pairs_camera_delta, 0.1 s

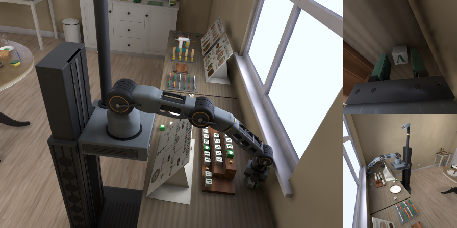R 379 315 1187, -7 75 66, 89 35 -30, 44. Base. Camera 959, 10 -80 -60

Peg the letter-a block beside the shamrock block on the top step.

position x=-1 y=+8 z=+6 rotation rx=+0.0 ry=+0.2 rz=-0.1 | base forward=+0 left=+0 turn_left=+0.0
